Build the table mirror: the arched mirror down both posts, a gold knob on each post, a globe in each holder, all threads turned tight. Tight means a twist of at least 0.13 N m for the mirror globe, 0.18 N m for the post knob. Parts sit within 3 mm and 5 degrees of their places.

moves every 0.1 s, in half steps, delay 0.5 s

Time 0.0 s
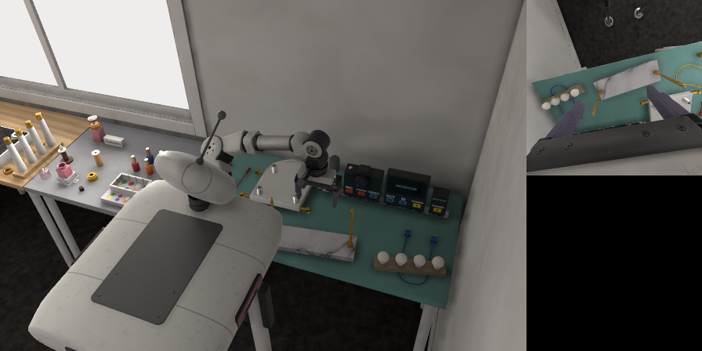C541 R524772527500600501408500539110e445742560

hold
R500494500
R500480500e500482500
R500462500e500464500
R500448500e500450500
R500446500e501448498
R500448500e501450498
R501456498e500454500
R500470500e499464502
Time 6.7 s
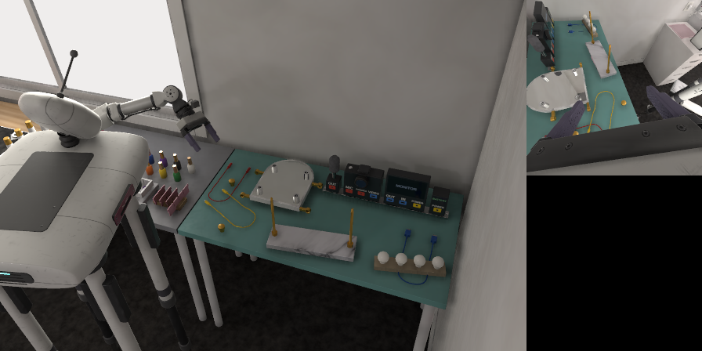C541 R430769606557562446457467416110e312748615

R566524526416426520500
R565522531415426517500
R561522535415426517500
R556522539415426515500
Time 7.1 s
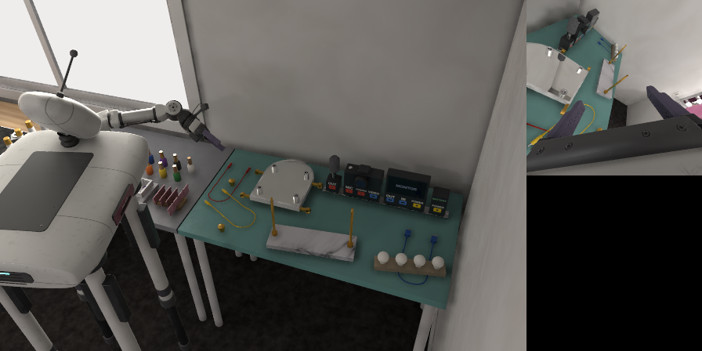C541 R441774609578541453505421439110e309750614

R552524538413428513500
R546528536412430512500
R538532535409432512500
R534534534407436511500
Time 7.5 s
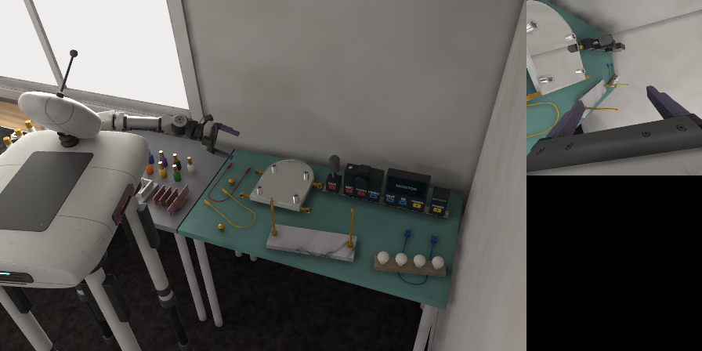C541 R454778615592530477532405504110e312745614

R531538535406438510500
R530540533404442506500
R532544538401444503500
R533542542405450501500
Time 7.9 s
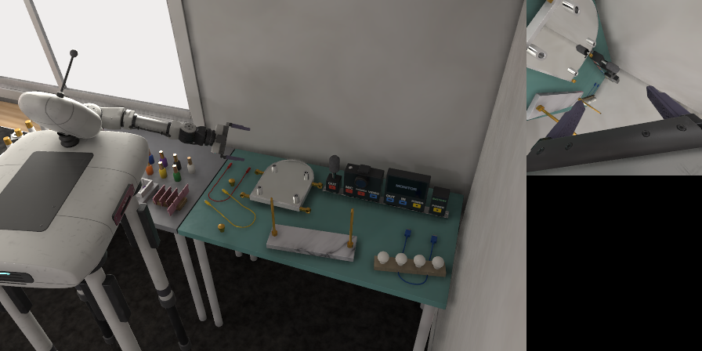C541 R464783623594533504521432570110e322738616

R527530534432466500500
R515516520463482499500
R506510512480490500500
R506508512483492499500
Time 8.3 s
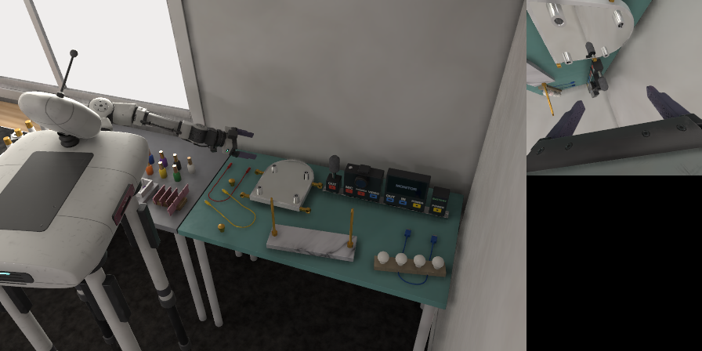C541 R470791630588545517486491599110e333734618

R509510512483492499500
R507510513484492500500
R507508513484492500500
R507506513484494498500
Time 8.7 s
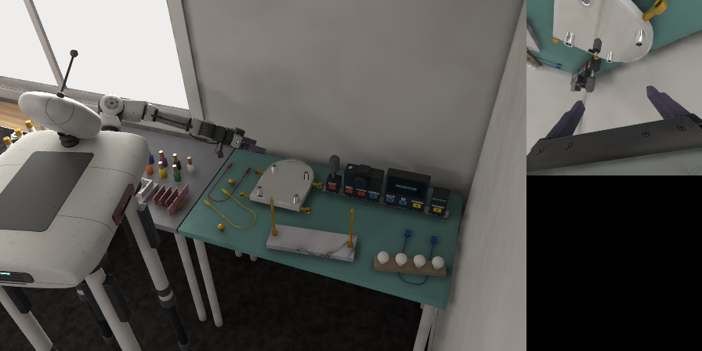C541 R475796636585551514466532588110e343731618

R510506513484494498500e534476486
R509506515483492499500e525490494
R507508513482492501500e518498499
R507514521474490500500e520506503
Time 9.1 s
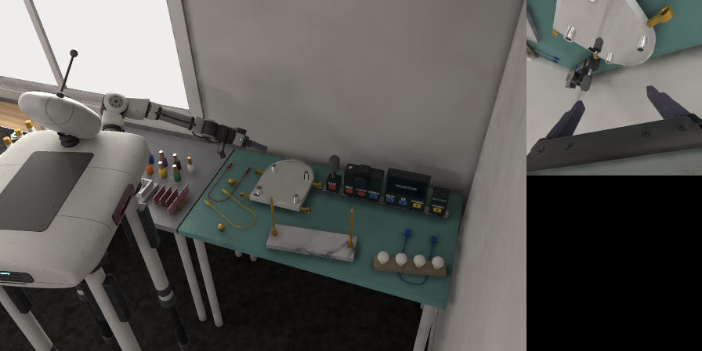C541 R477798639584553513461542582110e347728617

R518536545450486496500e544528512
R528558571425484492500e555572530
R525578581416492487500e550620547
R512590573422502482500
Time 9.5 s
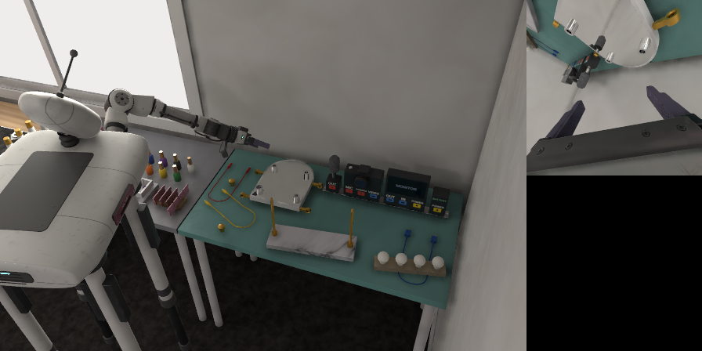C541 R478799641584553510458551575110e354723615

R500592556437508473500
R495588542450508466500
R493576528465506467500
R494562518478502473500
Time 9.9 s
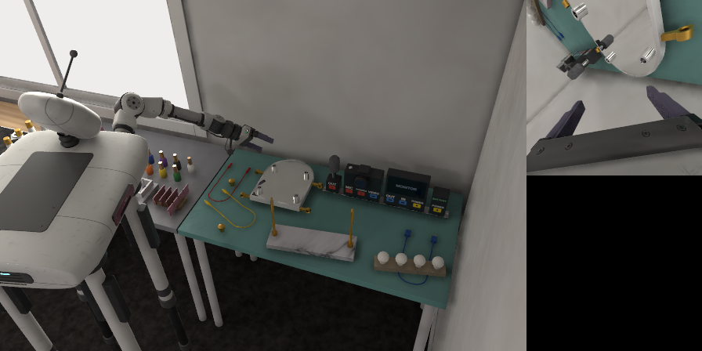C541 R483809653586550493456580541110e363736620

R497540508490500484500
R499526502496500492500
R503510500498500496500
hold
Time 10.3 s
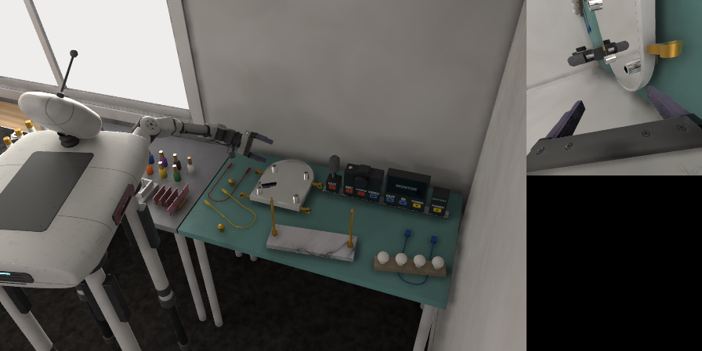C541 R482825662592529474473596512110e367762625

hold
hold
hold
hold
